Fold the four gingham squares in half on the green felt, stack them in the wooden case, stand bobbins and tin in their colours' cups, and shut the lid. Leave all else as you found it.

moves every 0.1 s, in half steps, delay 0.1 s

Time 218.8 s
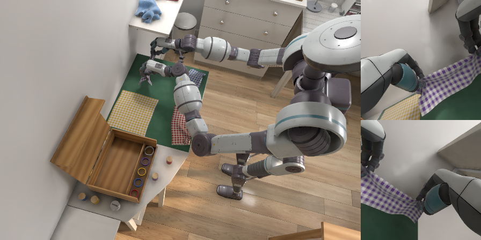C560 R483804545448585513418447521000t521549652i529567655m506562653e647785528 L472804500449585513582553479000t524447653i529427653m506438656e556783377

R513526496 L513526496499500499500
R515526495500502497500 L515526495
R515522495 L517522497
R517516497e517500502 L518518495
R518514495e520498505 L518516495500500497500
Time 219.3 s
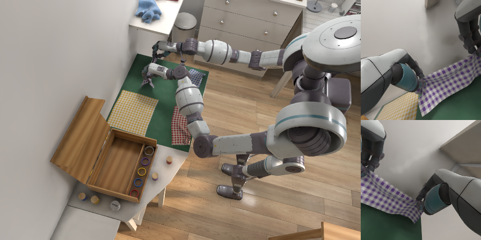C560 R487810544450585513417448522000t521549652i529567655m506562653e651787527 L476810499449585513582552479000t524447653i529427653m506438656e559786376

R521512495499500499500e520500502 L520512494
R523514494e521504498 L523512494
R523510494500498497500e523502500 L524512492
R524510492e523502500 L525510494499500499500
R525508494e525502500 L525510494
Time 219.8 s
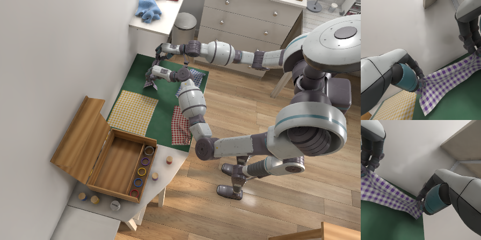C560 R493812542451586513417449521000t521549652i529567655m506562653e656787527 L481812498450586513583551479000t524447653i529427653m506438656e562788374

R527510492499500499500e525502500 L525510494500500497500
R525510494e525502500 L525510494
R524508492500500497500e524502498 L524508492
R524508492e524502498 L524508492499500499500
R525508494e524502498 L524506492
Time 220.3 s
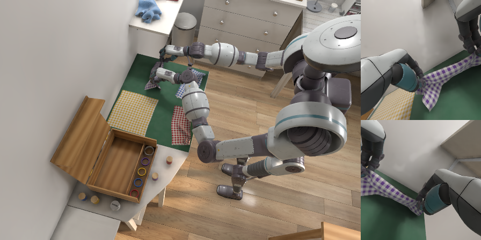C560 R499815541452587512416450522000t521549652i529567655m506562653e662788527 L488815496451587513584550478000t524447653i529427653m506438656e565791371

R525508494e525502500 L525508494499500499500
R527508492499500499500 L527510495
R524506492 L527506495
R527506492 L527506492500500497500
R527508492 L525506491e507504490
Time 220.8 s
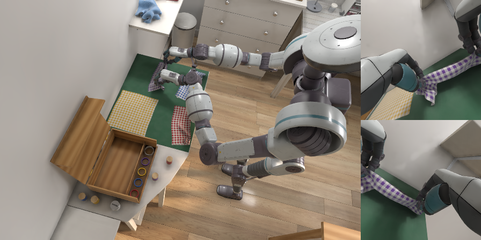C560 R506816539452587512416451522000t521549652i529567655m506562653e669789526 L495816494452587512584549478000t524447653i529427653m506438656e568794369

R525506494500500497500 L524506492
R524506492 L525508494
R525508494 L525510494
R525510494 L525508494499500499500
R523506494 L524506492
